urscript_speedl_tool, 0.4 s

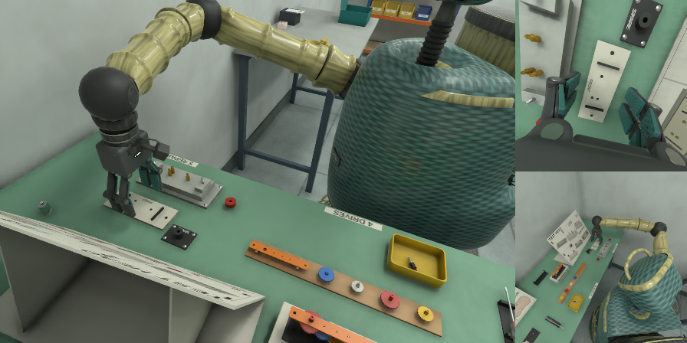R -230 462 455, 0 100 0, -40 0 -92, 76. Camera 1329, 4 64 76, 100 -6 0

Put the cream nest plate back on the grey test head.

speedl(in_tool([0.001, -0.002, 0.028, 0.00, 0.00, 0.00]), a=5)
rq_move(82)
